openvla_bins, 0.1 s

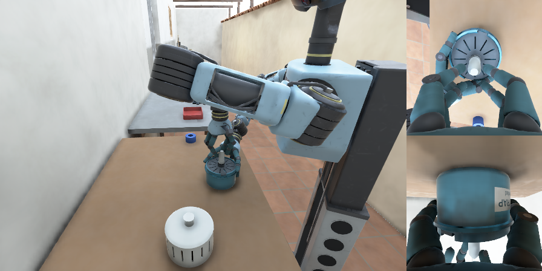R 75 126 788, -39 73 -56, 90 19 -39, 111, tips 18 -65 131, 19 63 132, -19 64 131, -19 -67 129. L 64 58 764, 3 89 45, -94 17 -28, 27, tips 19 22 131, 19 -22 132, -19 -21 131, -19 21 131. Base. Camera 525, -1 -89 -45

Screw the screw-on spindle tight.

128 128 128 128 128 128 220 128 128 128 128 128 128 128 128 128 128 128 128 127 128 127 128 106 117 62 128 128 128 128 128 128 128 128 128 128 128 128 128 128 128
